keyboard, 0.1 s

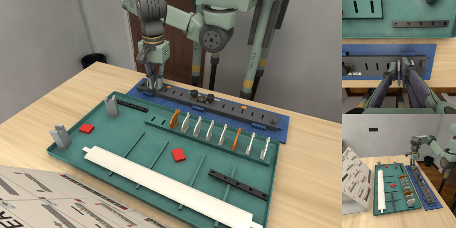R -59 413 621, 0 100 0, -89 0 45, 12. Base. Camera 468, -2 67 74, 100 2 0

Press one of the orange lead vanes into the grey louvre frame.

> z5
